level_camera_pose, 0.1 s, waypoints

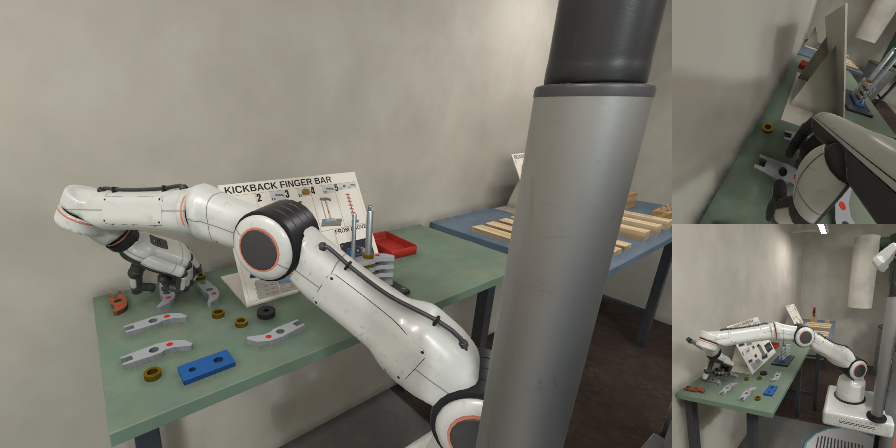R -408 434 813, -21 94 26, 87 6 49, 26, tips 24 34 154, 23 99 156, 9 62 105, -14 57 94, -30 55 85. Base. Camera 451, 1 30 95, 100 -2 0
R398608453479594526587506549026t500500500i500500500m500500500r500500500l500500500 B500500500

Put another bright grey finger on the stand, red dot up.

R398614454479594526587506549027t500500501i501500500m500500499
